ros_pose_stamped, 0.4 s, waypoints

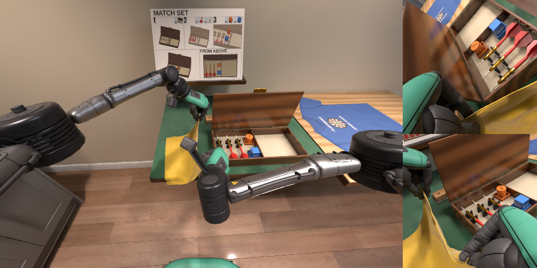R 415 -3 127, 54 47 -70, 66 -75 0, 0, tips 5 47 123, 18 44 123, 6 45 63, -10 43 56, -22 42 51. L 619 5 127, 17 1 -99, -5 100 1, 0, tips 13 -38 125, 17 -50 125, 6 -45 63, -10 -43 56, -22 -42 51. Base. Head 0 39. Camera 127 0 512, 72 -1 -69, -1 -100 0
right_pose: {position: {x: 0.4146, y: -0.0025, z: 0.1270}, orientation: {x: -0.863, y: -0.325, z: -0.363, w: 0.136}}
right_gripper: {position: 0.0000}
right_thumb: {thumb_x: 0.0052, thumb_y: 0.0469, thumb_z: 0.1229}
right_index: {index_x: 0.0182, index_y: 0.0438, index_z: 0.1232}
right_middle: {middle_x: 0.0060, middle_y: 0.0454, middle_z: 0.0626}
right_ring: {ring_x: -0.0100, ring_y: 0.0429, ring_z: 0.0558}
right_little: {little_x: -0.0218, little_y: 0.0415, little_z: 0.0508}
left_pose: {position: {x: 0.6192, y: 0.0053, z: 0.1265}, orientation: {x: -0.023, y: 0.996, z: 0.005, w: 0.085}}
left_gripper: {position: 0.0000}
left_thumb: {thumb_x: 0.0131, thumb_y: -0.0384, thumb_z: 0.1250}
left_index: {index_x: 0.0168, index_y: -0.0504, index_z: 0.1253}
left_middle: {middle_x: 0.0065, middle_y: -0.0451, middle_z: 0.0626}
left_ring: {ring_x: -0.0100, ring_y: -0.0433, ring_z: 0.0558}
left_little: {little_x: -0.0218, little_y: -0.0418, little_z: 0.0505}
base: {forward: 0.0000, left: 0.0000, turn_left: 0.000}
head: {pan: -0.006, tilt: 0.674}

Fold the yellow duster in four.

right_pose: {position: {x: 0.4126, y: 0.0227, z: 0.1163}, orientation: {x: -0.865, y: -0.338, z: -0.355, w: 0.106}}
right_thumb: {thumb_x: 0.0175, thumb_y: 0.0676, thumb_z: 0.1151}
right_index: {index_x: 0.0214, index_y: 0.0267, index_z: 0.1140}
right_middle: {middle_x: 0.0062, middle_y: 0.0445, middle_z: 0.0632}
right_ring: {ring_x: -0.0101, ring_y: 0.0425, ring_z: 0.0559}
right_little: {little_x: -0.0214, little_y: 0.0414, little_z: 0.0509}
left_pose: {position: {x: 0.6169, y: 0.0324, z: 0.1160}, orientation: {x: -0.026, y: 0.995, z: -0.035, w: 0.086}}
left_thumb: {thumb_x: 0.0178, thumb_y: -0.0638, thumb_z: 0.1153}
left_index: {index_x: 0.0217, index_y: -0.0258, index_z: 0.1137}
left_middle: {middle_x: 0.0065, middle_y: -0.0448, middle_z: 0.0632}
left_ring: {ring_x: -0.0102, ring_y: -0.0435, ring_z: 0.0556}
left_little: {little_x: -0.0214, little_y: -0.0418, little_z: 0.0505}
base: {forward: 0.0000, left: -0.0002, turn_left: 0.000}
